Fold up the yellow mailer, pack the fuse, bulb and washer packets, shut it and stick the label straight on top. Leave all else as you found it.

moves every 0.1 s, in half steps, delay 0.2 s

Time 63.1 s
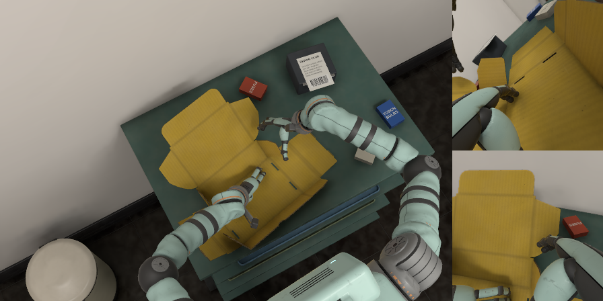C569 R511892405459570442455539580081t513469589i518610590m504611591e603864374 L496923379500600501454501411080t510530589i518390590m505392593e444846308

L496412461479506510500t502501500m500502501e485408510
L493408443475510511500t503502499m500491495e486402505
L484430427475504511500m499489493e479418491
L472468410479492510500m499491495e469444479
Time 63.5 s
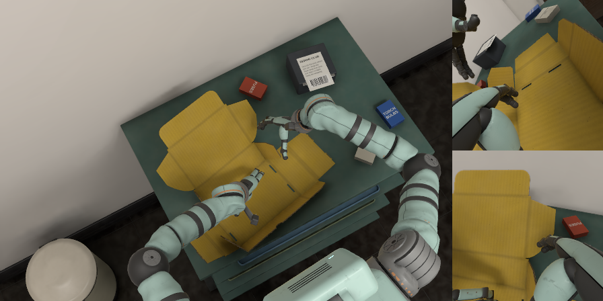C569 R511892405459571442455539580081t513469589i518610590m504611591e603864373 L494907370492599487451485414080t512531590i517390589m504396595e440829309

L471494421487486506500e470468478
L483498456491490502500m500498499e484488488
L495496486e499496498
R502498499
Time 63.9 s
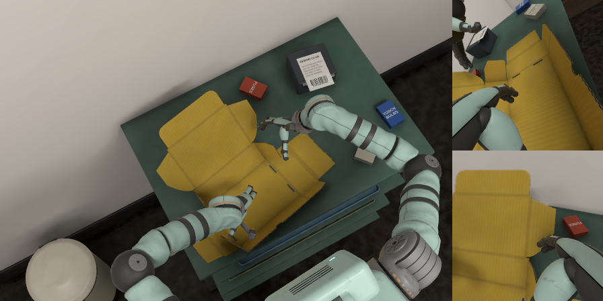C569 R511892404459571442455539580081t513469589i518610590m504611591e603864374 L489905358490597479458476412080t513531589i517390589m503390591e434821305

hold
R502502496501494502500 L499502487498498501500
R500514494501482502500 L500514466493492504500
R499524493501474502500 L500524460488488505500
